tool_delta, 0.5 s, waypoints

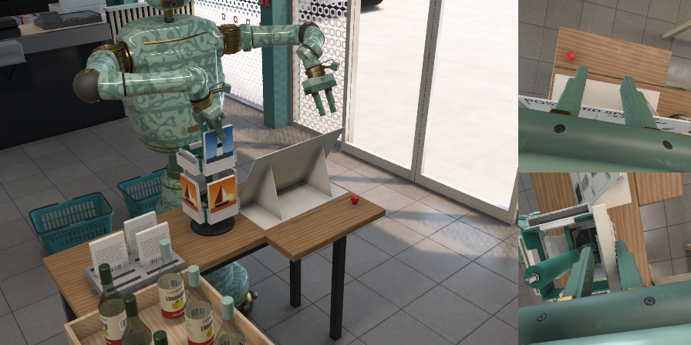R -150 639 1521, 28 93 24, 60 3 -80, 26. L 214 632 1681, 28 88 -38, -81 0 -59, 40. Base. Camera 1772, -2 46 89, 100 3 0

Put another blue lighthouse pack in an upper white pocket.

R495503447500500500500 L500500500 B500500500
